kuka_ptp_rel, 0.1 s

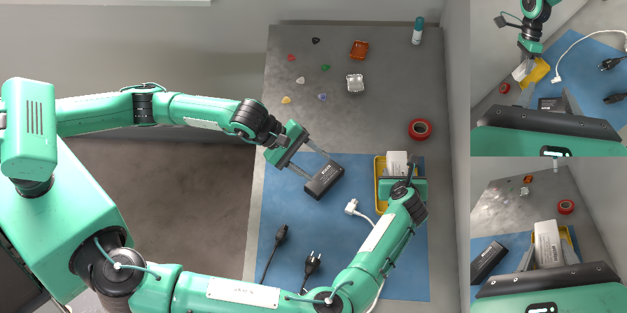R joints 84 53 -103 71 138 -32 120, 784 -345 73, 54 58 -61, 74 -68 0, 50. L joints 57 -1 -58 91 -138 67 -29, 612 -229 160, 39 -67 -63, -86 -2 -51, 56. Torso joints 584. Camera 11 -875 1627, 27 46 -85, 77 -63 -9

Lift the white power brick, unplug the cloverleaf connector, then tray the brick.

R: PTP_REL {A1 -0.80, A2 0.08, A3 1.00, A4 -0.74, A5 0.65, A6 -1.40, A7 -1.72}
R: GRIP(39.7)
